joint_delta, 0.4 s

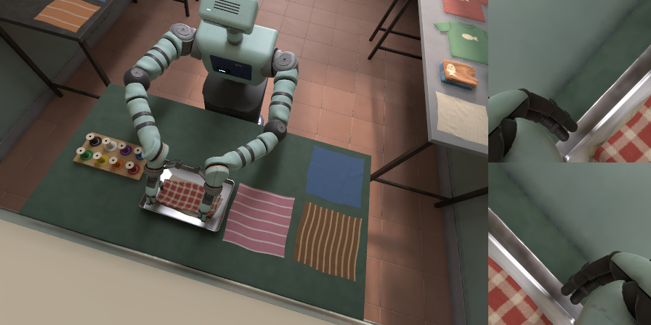R joints 111 39 -92 57 -122 65 -143, 761 -110 855, 2 0 -100, 100 -3 2, 41, tips 13 13 104, 18 66 105, 3 67 105. L joints 95 29 -49 53 69 -84 63, 765 84 857, 2 0 -100, -100 3 -2, 42, tips 13 -12 104, 18 -67 105, 4 -67 105. Torso joints 119. Base. Camera 950 210 1754, -42 -4 -91, -26 96 8

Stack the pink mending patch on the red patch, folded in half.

R524558490624466517561511t500496500i500505500m500505500 L471553508646519412605510t500505500i500496500m500496500 B500500500
